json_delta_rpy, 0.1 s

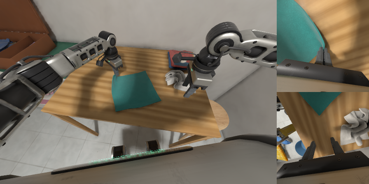R 320 -250 133, 0 0 -100, 94 -33 0, 51. L 561 67 40, 0 0 -100, 81 59 0, 3. Base. Head -8 55. Camera 111 -10 456, 57 -8 -82, -14 -99 0

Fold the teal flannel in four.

{"right": {"position": {"x": 0.0, "y": -0.1, "z": -4.6}}, "left": {"grip": 0.00}}
